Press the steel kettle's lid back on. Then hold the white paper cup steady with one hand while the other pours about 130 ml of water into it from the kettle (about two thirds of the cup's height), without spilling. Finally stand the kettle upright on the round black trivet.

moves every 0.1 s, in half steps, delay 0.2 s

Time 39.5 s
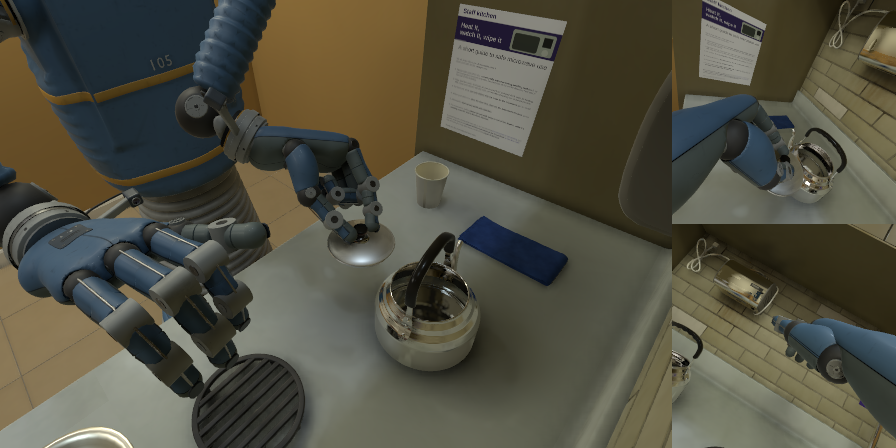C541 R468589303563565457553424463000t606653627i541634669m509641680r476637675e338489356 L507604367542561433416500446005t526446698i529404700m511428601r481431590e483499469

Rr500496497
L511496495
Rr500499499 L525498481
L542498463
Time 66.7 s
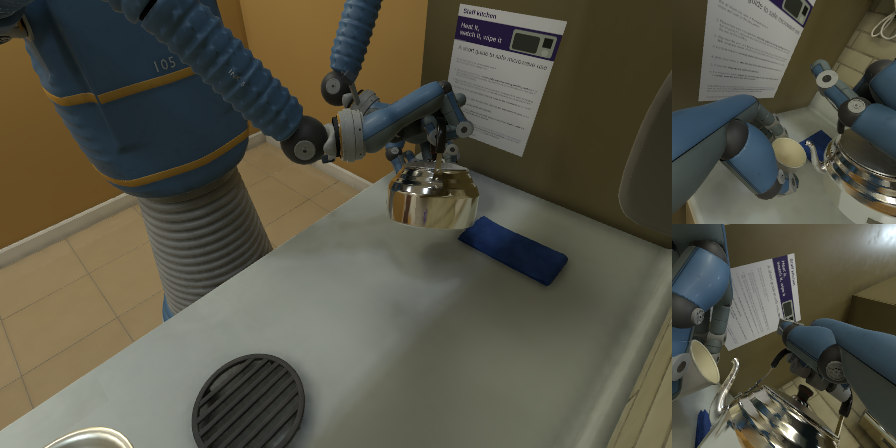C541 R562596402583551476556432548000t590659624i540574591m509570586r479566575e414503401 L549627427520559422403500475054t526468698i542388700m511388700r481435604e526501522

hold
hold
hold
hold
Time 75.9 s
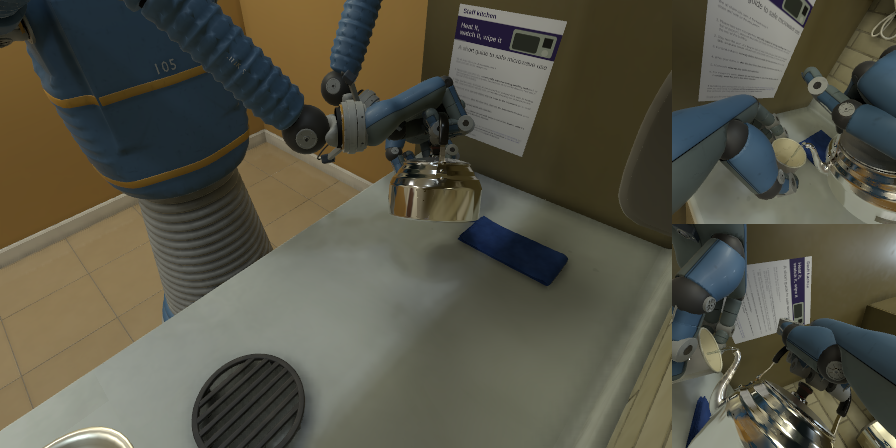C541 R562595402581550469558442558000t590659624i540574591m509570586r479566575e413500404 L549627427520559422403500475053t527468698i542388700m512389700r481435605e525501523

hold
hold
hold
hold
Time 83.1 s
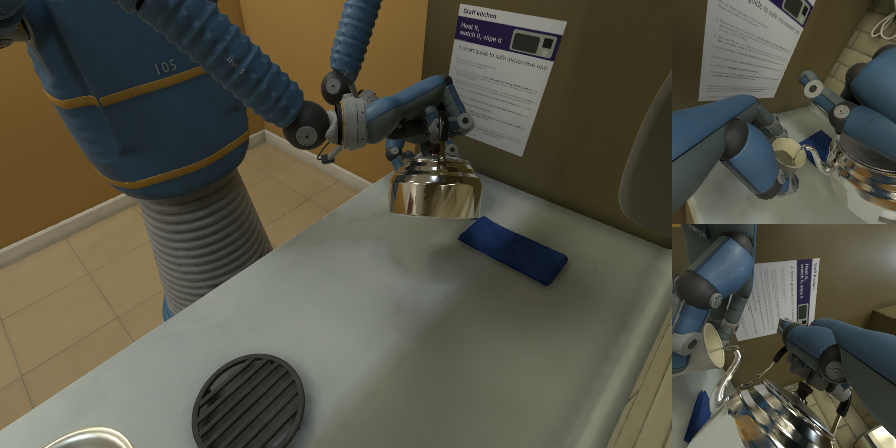C541 R562595402580548465559447561000t590659624i540574591m509570586r479566575e412500401 L549627427520559422403500475053t527468698i542388700m512389700r481435605e525501523

Re510514507
Re510514507
Re510514507
Re510514507
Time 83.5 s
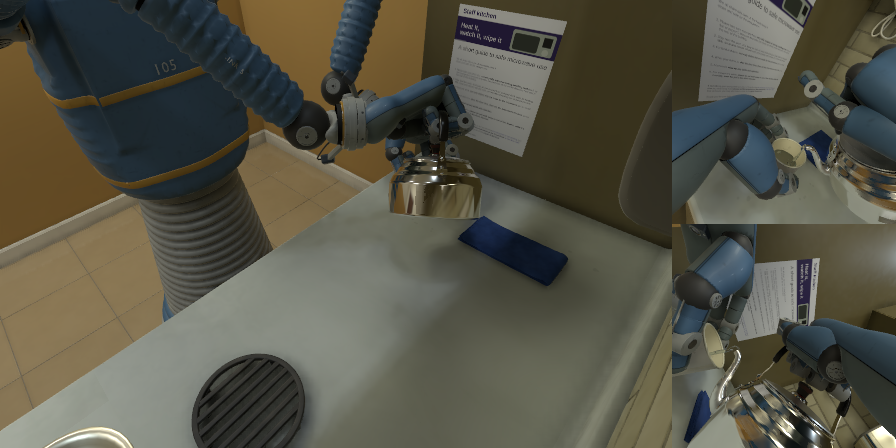C541 R562595402580548465559447561000t590659624i540574591m509570586r479566575e412500401 L549627427520559422403500475053t527468698i542388700m512389700r481435605e525501523

Re510514507
R494488501501500506500e510514500
R494482498513500502500e501524484
R493478495524500500500e495532468
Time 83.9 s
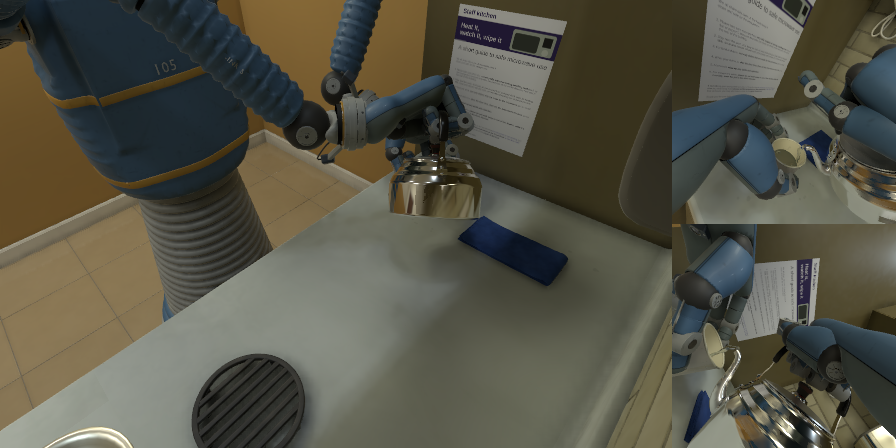C541 R562595402580548465559447561000t590659624i540574591m509570586r479566575e412500401 L549627427520559422403500475053t527468698i542388700m512389700r481435605e525501523

R493476493531500497500e493538461
R494474491531500497500e495538465
R492476490527500499500e496536471
R493478493523498499500e497532476
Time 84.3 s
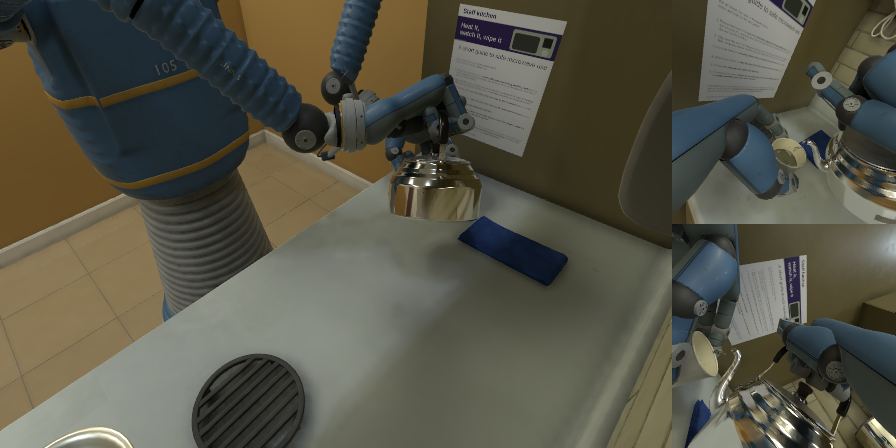C541 R562593402582550472557436552000t590659624i540574591m509570586r479566575e409504395 L549627427520559422403500475053t527468698i542388700m512389700r481435605e525501523

R492480494517500500500e501528481
R492482497513500502500e505524489
Re507520497
Re509516504
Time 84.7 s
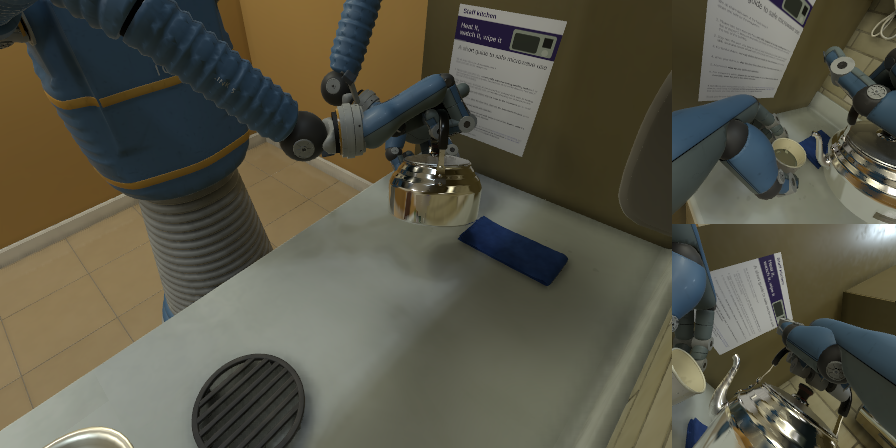C541 R562591401584551480554428543000t590659624i540574591m509570586r478566575e407507390 L549627427520559422403500475053t527468698i542388700m512389700r481435605e525501523

Re513514506
Re514512507
Re514512507
hold
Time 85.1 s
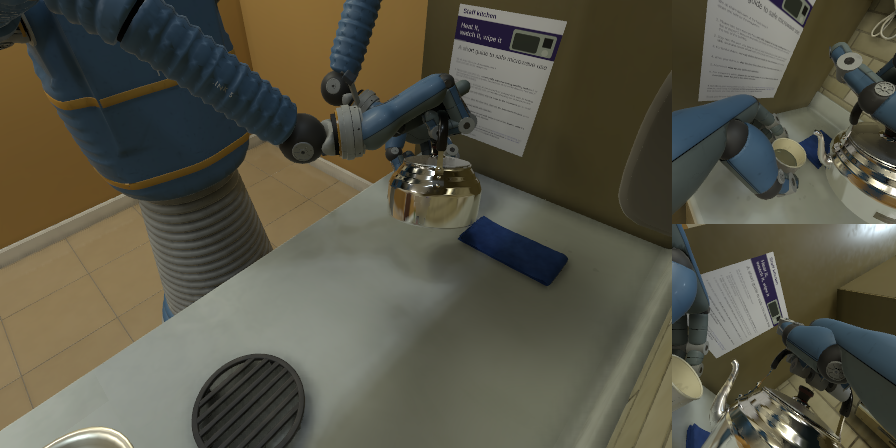C541 R562590400584551481554426541000t590659624i540574591m509570586r478566575e406507390 L549627427520559422403500475053t527468698i542388700m512389700r481435605e525501523

hold
hold
R494492501
hold
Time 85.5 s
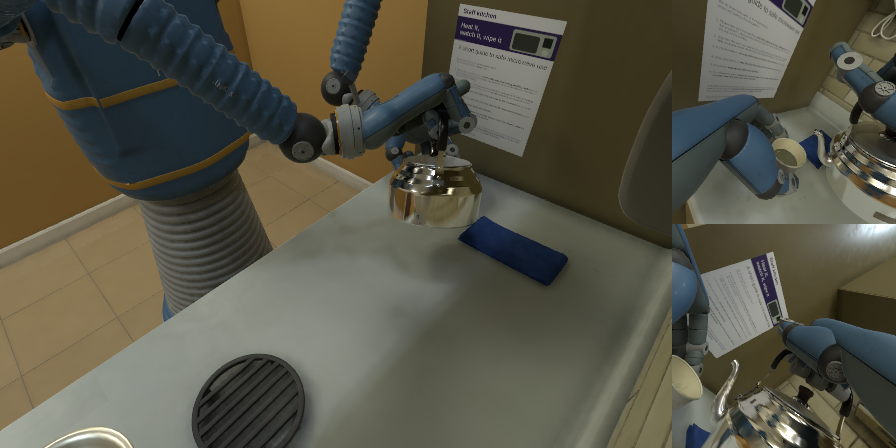C541 R562590400584551481554426541000t590659624i540574591m509570586r478566575e406507390 L549627427520559422403500475053t527468698i542388700m512389700r481435605e525501523

hold
hold
hold
hold
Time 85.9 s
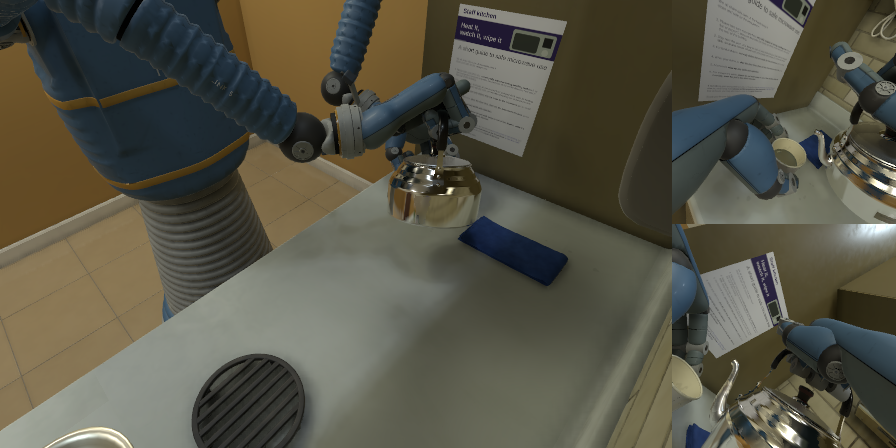C541 R562590400584551481554426541000t590659624i540574591m509570586r478566575e406507390 L549627427520559422403500475053t527468698i542388700m512389700r481435605e525501523

hold
hold
hold
hold
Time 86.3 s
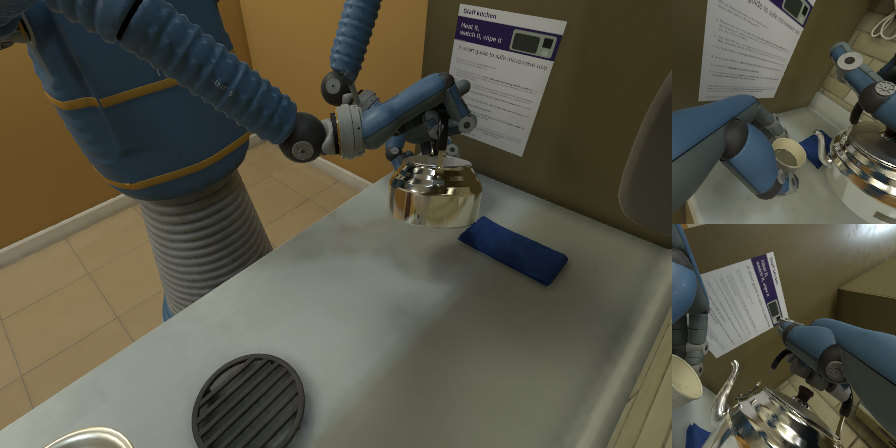C541 R562590400584551481554426541000t590659624i540574591m509570586r478566575e406507390 L549627427520559422403500475053t527468698i542388700m512389700r481435605e525501523

hold
hold
hold
hold
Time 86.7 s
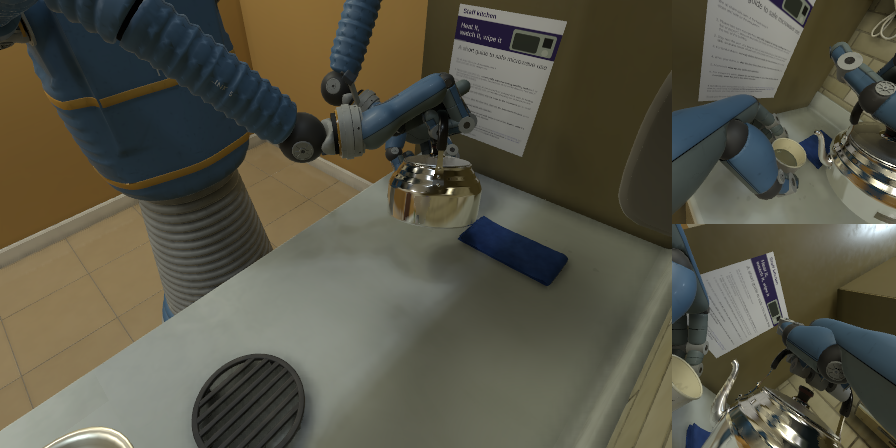C541 R562590400584551481554426541000t590659624i540574591m509570586r478566575e406507390 L549627427520559422403500475053t527468698i542388700m512389700r481435605e525501523

hold
hold
hold
hold
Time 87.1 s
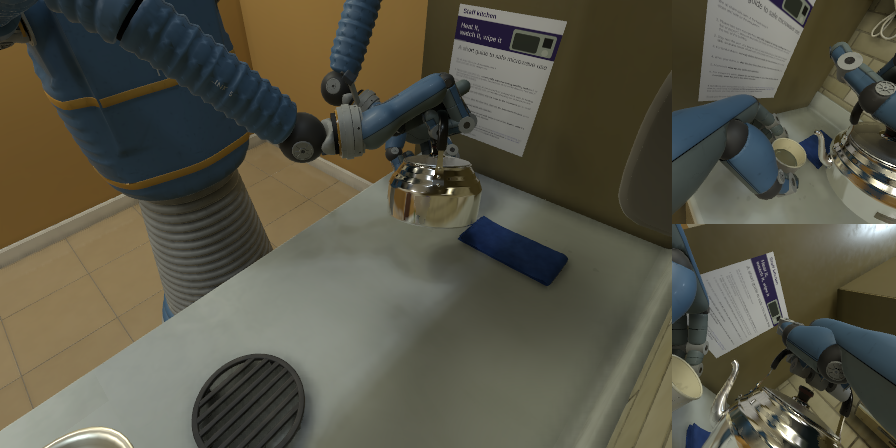C541 R562590400584551481554426541000t590659624i540574591m509570586r478566575e406507390 L549627427520559422403500475053t527468698i542388700m512389700r481435605e525501523

hold
hold
hold
hold
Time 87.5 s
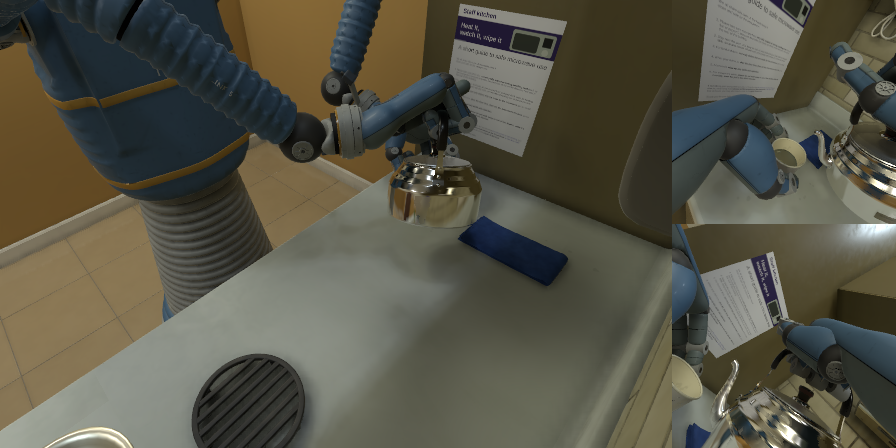C541 R562590400584551481554426541000t590659624i540574591m509570586r478566575e406507390 L549627427520559422403500475053t527468698i542388700m512389700r481435605e525501523

hold
hold
hold
hold
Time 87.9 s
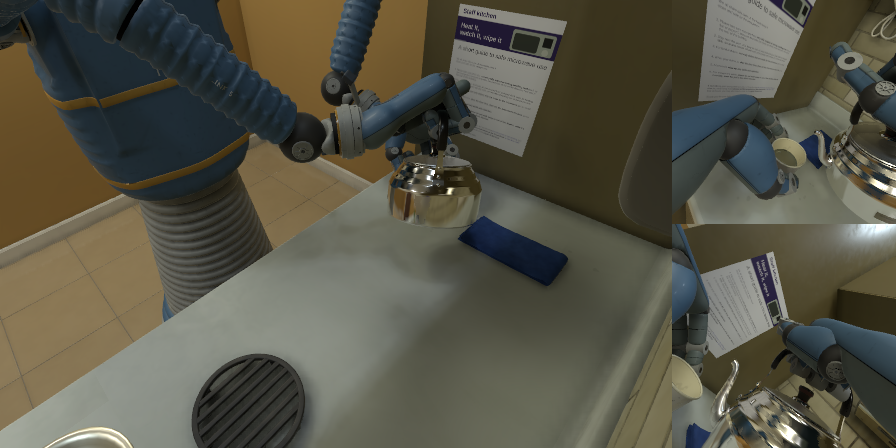C541 R562590400584551481554426541000t590659624i540574591m509570586r478566575e406507390 L549627427520559422403500475053t527468698i542388700m512389700r481435605e525501523

hold
hold
hold
hold
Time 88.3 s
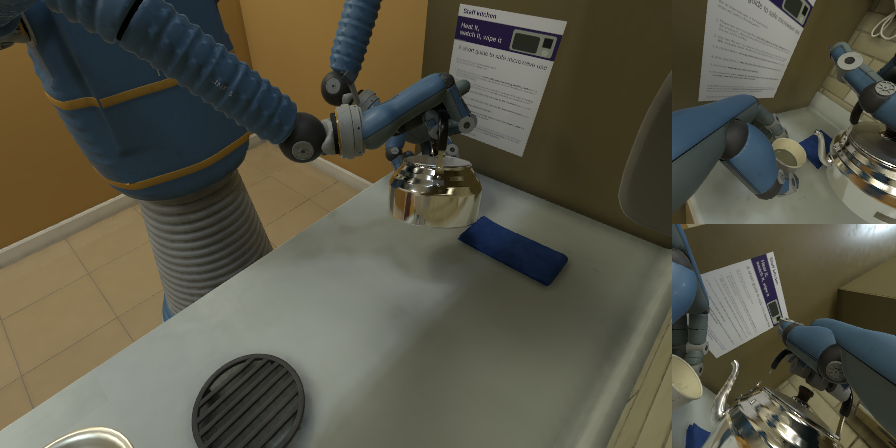C541 R562590400584551481554426541000t590659624i540574591m509570586r478566575e406507390 L549627427520559422403500475053t527468698i542388700m512389700r481435605e525501523

hold
hold
hold
hold
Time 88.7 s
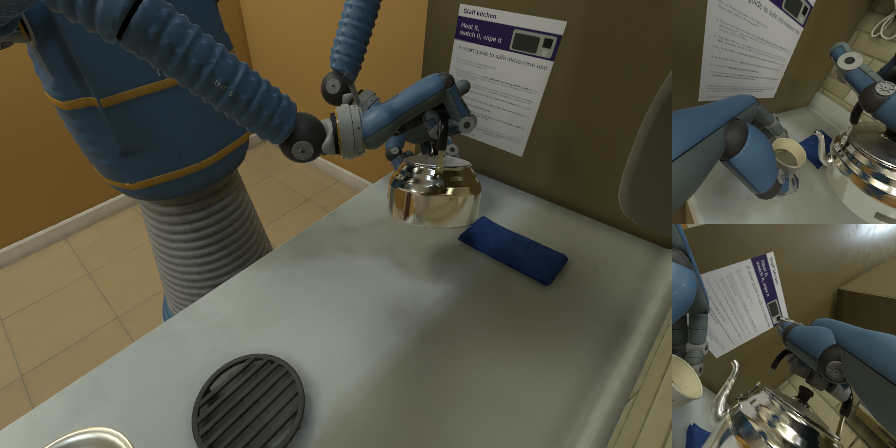C541 R562590400584551481554426541000t590659624i540574591m509570586r478566575e406507390 L549627427520559422403500475053t527468698i542388700m512389700r481435605e525501523

hold
hold
R489490488502502504500 Li500501500
R482488470506504502500 Lt500499500m500501500
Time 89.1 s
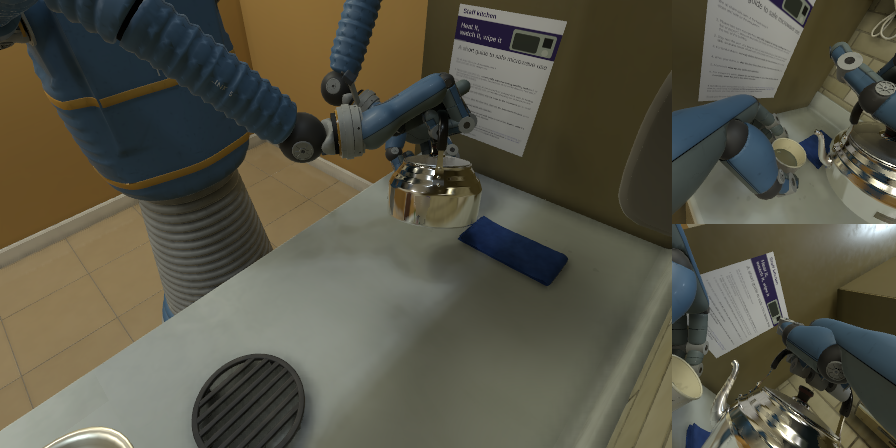C541 R562590400584551481554426541000t590659624i540574591m509570586r478566575e406507390 L549627427520559422403500475053t527468698i542388700m512389700r481435605e525501523

R473486448513508499500 Lt500501500i500499500m500499500
R466484433518510498500 Lt500502500i500497500m500498500
R459482421521514498500 Lt500503500i500496500m500496500
R458482416521514498500 Lt500504500i500495500m500495500
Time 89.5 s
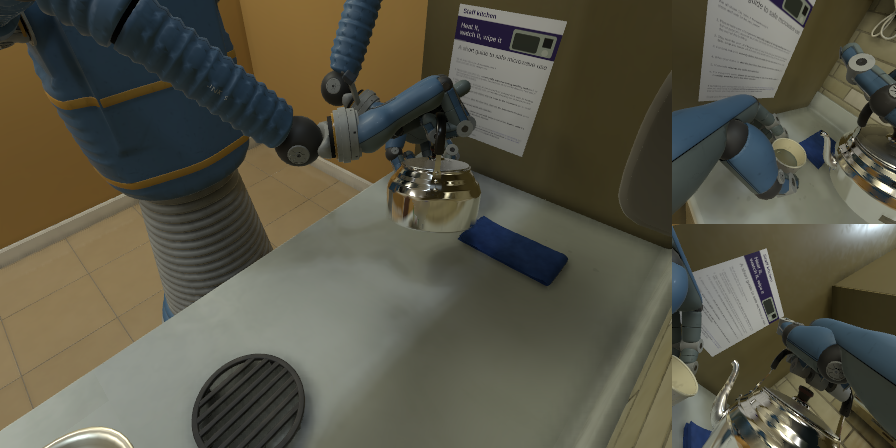C541 R560589395584550481554423535000t590659624i540574591m509570586r478566575e403508386 L549627427520559422403500475055t527469699i542388700m512389700r481435605e525501523

R455482413521516498500 Lt500511500i500489500m500487500r500500501
R452484411521516498500 Lt500517499i500482500m500480499
R445484411518516498500e460528453 Lt500521499i500477500m500476499r500500502
R438486409516516499500e455524452 Lt500517500i500480500m500480500
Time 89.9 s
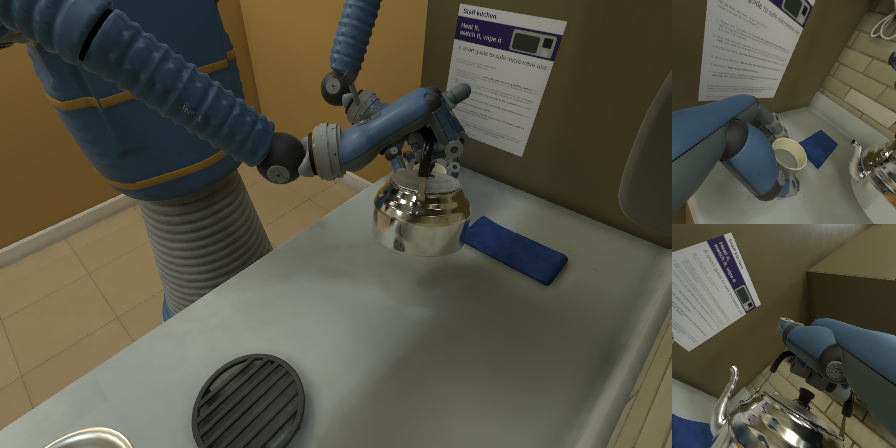C541 R553588380585549481552417519000t590659624i540574591m509570586r478566575e396510378 L549627427520559422403500475073t526477699i542378700m512378700r481435605e525501523

R431488409513516499500e454518454 Lt500509500m499489500
R426488410512516501500e457508461
R419490410509516501500e454502464
R412496413506516502500e452504464
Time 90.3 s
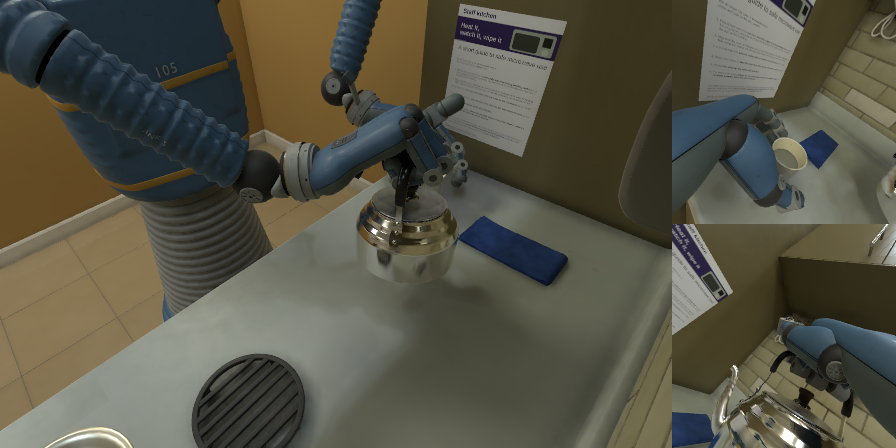C541 R543586364585547477550413505000t590659624i540574591m509570586r478566575e385512369 L549627427520559422403500475115t526496698i542355700m511355700r481435607e525501524

R411494415506516502500e452502467
R410494412505516503500e449502468
R410494412505516503500e450502471
R410494412505516503500e450502473 L496494502
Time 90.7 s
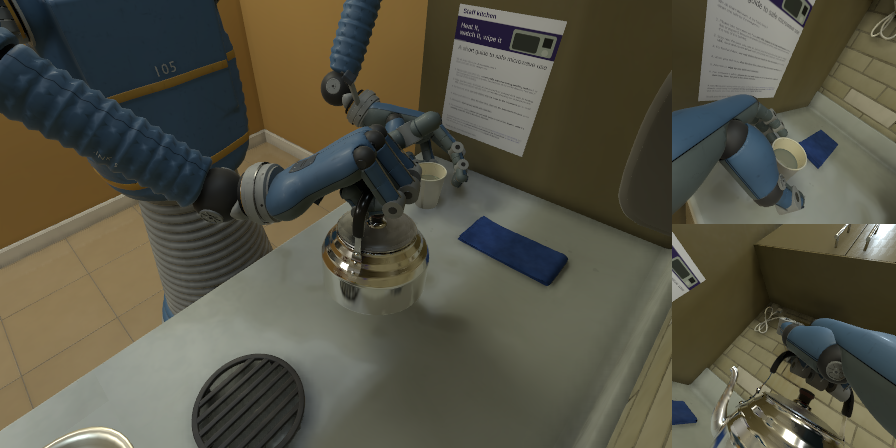C541 R529586348584546471547412496000t590659624i540574591m509570586r478566575e374511362 L549627427520559422403500475116t526496698i542355700m511355700r481435607e525501524

R410494412506516502500e452506474 L494478508
R410494412505516503500e453504477 L490460518
R411498415505516503500e454506478 L487436530
R412498416505516503500e455506481 L482420536
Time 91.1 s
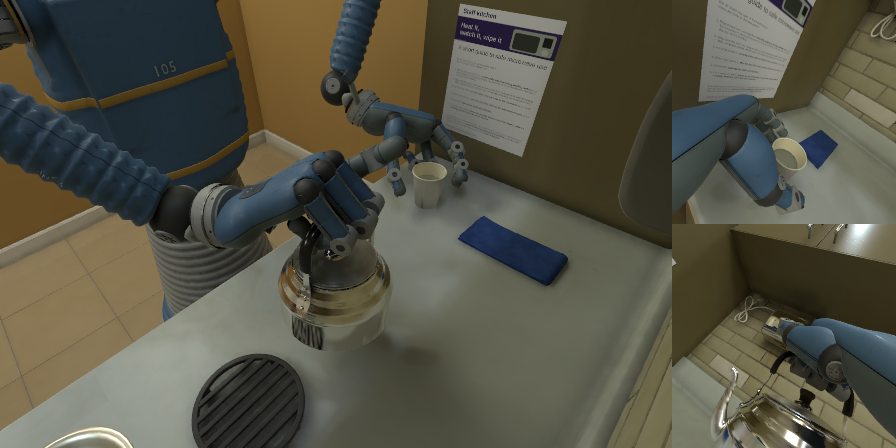C541 R514587332582545465544411489000t590659624i540574591m509570586r478566575e363511357 L548625428520559422403500475116t526496698i542355700m511355700r481435607e525499525

R418504422505516503500e461512483 L478404536504500501500
R423512428504516505500e469516486 L473392532511500502500
R432520436504514505500e477522487 L467380526517500504500
R438524443504512505500e484524489 L463372523521500505500
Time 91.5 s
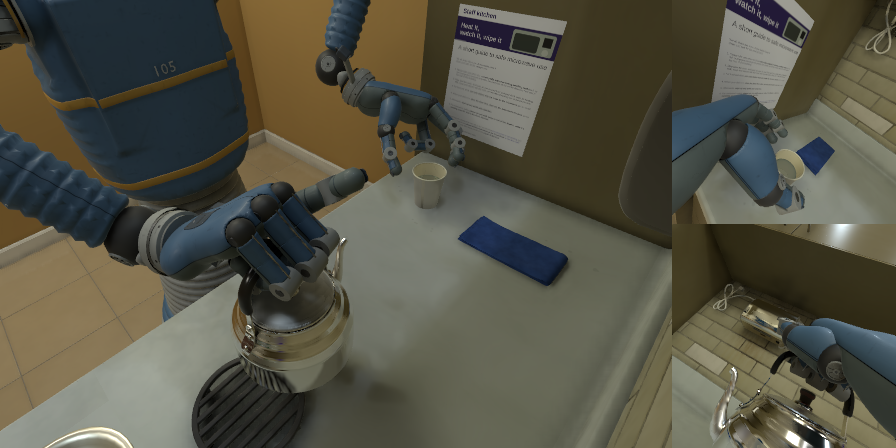C541 R499588317579545459541411483000t590659624i540574591m509570586r478566575e353512353 L546612434520560422403500475116t526496698i542355700m511355700r481435607e522485535

R443528452501510506500e491524492 L462374520523500506500
R447528457501510506500e497524493 L463386518521500505500
R459520467501508506500e501518496 L471410514518500502500
R471510478501506506500e502514497 L480434511513500502500
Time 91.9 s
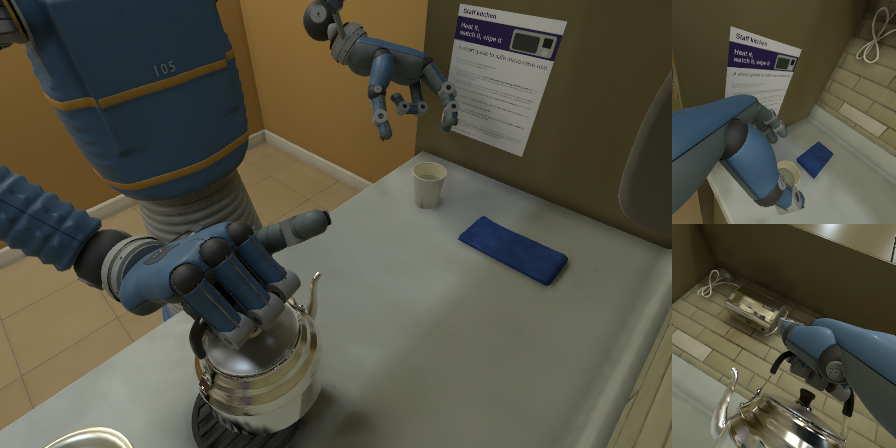C541 R488594306577545454540410479000t590659624i540574591m509570586r478566575e348516351 L540592438518569430403499475116t526496698i542355700m511355700r481435607e507462544

R484502489e506508499 L490462508
R492498497502504508500e507504500
Re512502503
Re513500502
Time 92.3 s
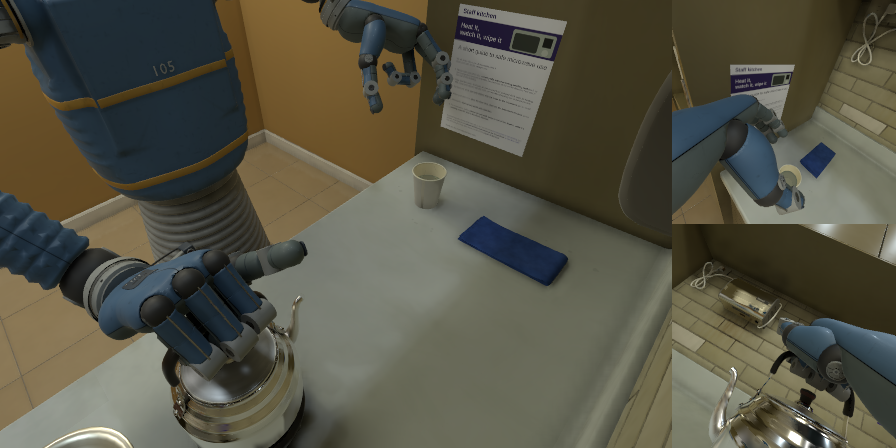C541 R484597302576544451539410479000t590659624i540574590m509570586r478566575e346518350 L536582440517575436403500474116t526496698i542355700m511355700r481435607e498453546

R498490506504500505500e518500502
R497492505505500506500e516502501
Re515502503
R498492503505500506500
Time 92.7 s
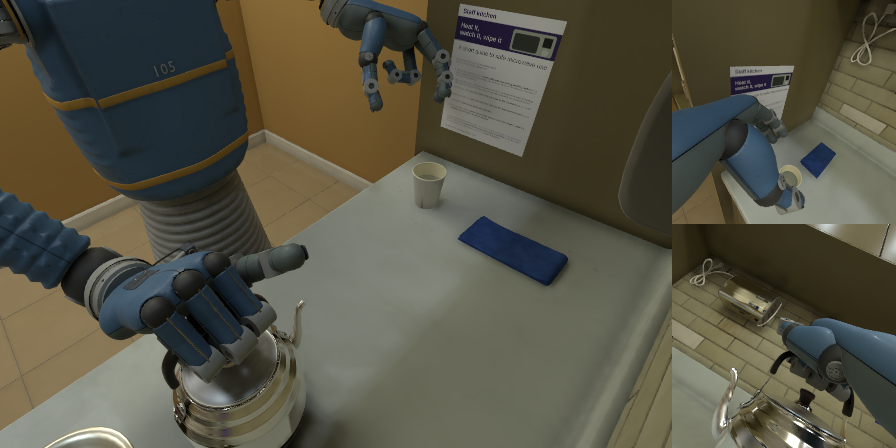C541 R484597302575544451539410478000t590659624i540574591m509570586r478566575e346518350 L536582440517574435403500475116t526496698i542355700m511355700r481435607e498453546

hold
hold
hold
hold
